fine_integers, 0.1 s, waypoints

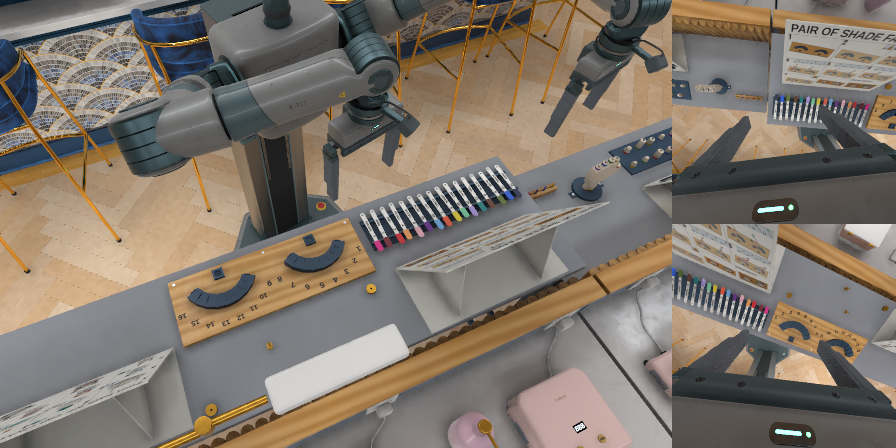R 510 -113 378, 0 0 -100, 0 -100 0, 128. L 655 367 366, 0 0 -100, 0 -100 0, 128. Base. Camera 912 -491 1067, -42 33 -85, 61 79 1
50986,-11346,37832,31403,-6,-41,12800,65506,36711,36585,31404,-4,-35,12800,0,0,0

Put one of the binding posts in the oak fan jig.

51067,-11096,37847,31410,-3,-23,12800,65591,36958,36495,31412,-7,-22,12800,-734,-1355,-642
